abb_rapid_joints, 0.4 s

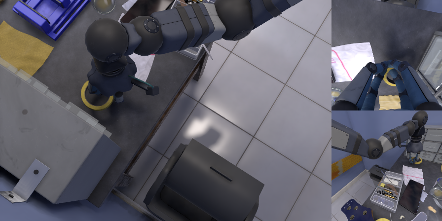R joints 34 48 70 0 -113 3, 457 -308 787, 8 -5 -100, 79 -60 10, 7, tips 0 -4 147, 9 1 147, 0 19 146, -9 1 147. Torso joints 212. Camera 578 -80 1561, -18 -12 -98, -56 83 0
MoveAbsJ [33.9,48.2,70.4,0.2,-112.9,3.0], vmax, fine, tool0;
g_MoveTo 7.1;
Set_thumb [0.0,-3.8,146.6];
Set_index [8.7,1.0,147.4];
Set_middle [-0.3,19.3,146.3];
Set_ring [-9.2,0.6,146.9];
Set_torso [211.8];

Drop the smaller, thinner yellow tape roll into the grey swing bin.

MoveAbsJ [32.1,37.9,93.5,0.0,-113.9,-4.1], vmax, fine, tool0;
g_MoveTo 0.0;
Set_thumb [0.0,10.1,137.7];
Set_index [-13.7,0.0,133.4];
Set_middle [-0.3,-1.0,135.8];
Set_ring [11.9,0.4,133.7];
